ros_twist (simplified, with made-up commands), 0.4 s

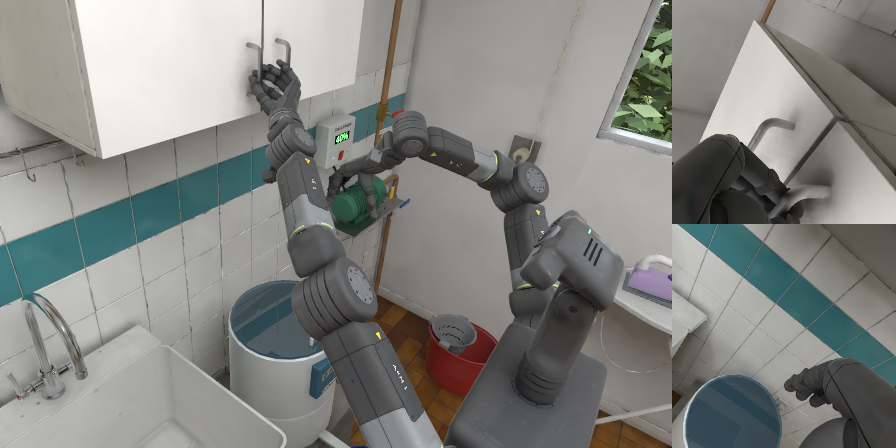R 480 -225 1387, 0 0 -100, 100 0 0, 96, tips 15 -12 123, 21 106 124, 4 106 125, -13 107 122, -28 104 102. L 687 -127 1635, 92 1 40, -1 100 0, 0, tips 15 -44 123, 21 -50 126, 3 -48 124, -13 -56 121, -28 -89 109. Camera 7 585 1905, 45 -72 -52, -81 -58 10

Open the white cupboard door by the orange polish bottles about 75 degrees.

right_twist: {linear: {x: 0.001, y: 0.000, z: 0.000}, angular: {x: 0.00, y: 0.00, z: 0.00}}
right_gripper: {position: 0.096}
right_thumb: {thumb_x: 0.000, thumb_y: 0.000, thumb_z: 0.000}
right_index: {index_x: 0.000, index_y: 0.000, index_z: 0.000}
right_middle: {middle_x: 0.000, middle_y: 0.000, middle_z: 0.000}
right_ring: {ring_x: 0.000, ring_y: 0.000, ring_z: 0.000}
right_little: {little_x: 0.000, little_y: 0.000, little_z: 0.000}
left_twist: {linear: {x: -0.044, y: 0.004, z: -0.002}, angular: {x: 0.01, y: 0.01, z: -0.15}}
left_gripper: {position: 0.000}
left_thumb: {thumb_x: 0.000, thumb_y: -0.003, thumb_z: -0.002}
left_index: {index_x: 0.000, index_y: 0.003, index_z: -0.002}
left_middle: {middle_x: 0.000, middle_y: 0.000, middle_z: 0.000}
left_ring: {ring_x: 0.000, ring_y: 0.003, ring_z: -0.002}
left_little: {little_x: 0.001, little_y: 0.008, little_z: 0.003}
